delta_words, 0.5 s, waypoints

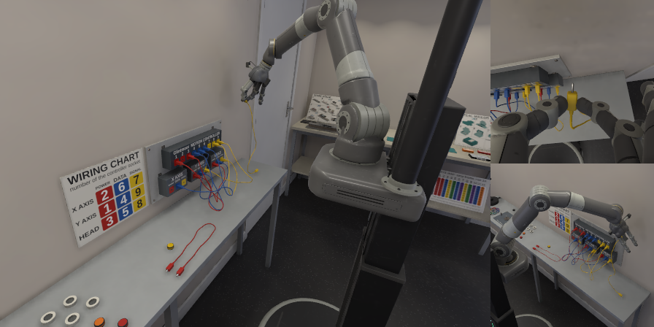R 20 243 1381, -44 88 18, 61 15 78, 10, tips 0 -18 175, 30 101 174, 0 15 178, -30 103 173. Base. Camera 1523, 2 41 91, 100 -6 0

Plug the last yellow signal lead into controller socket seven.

R left 55 down 78 near 72 tipnear 11 ccw 1 tipleft 5 close 10t500506497i500500500m500490497r500505497 B500500500
